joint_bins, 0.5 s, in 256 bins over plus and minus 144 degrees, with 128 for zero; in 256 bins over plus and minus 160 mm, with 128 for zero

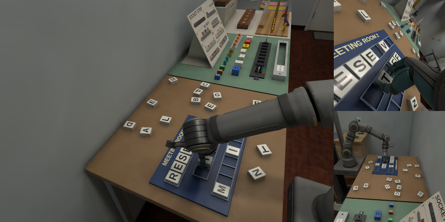R joints -16 18 -3 103 -30 74 115, 443 4 33, -7 9 -99, -2 -100 -9, 26, tips 12 19 104, 18 58 105, 3 59 105. Torso joints 379. Base. Camera 360 379 556, 37 -67 -65, -90 -43 -6

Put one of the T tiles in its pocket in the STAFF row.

125 128 128 131 124 127 135 35 128 129 127 128 127 128 128 128 128 128 128 128 128
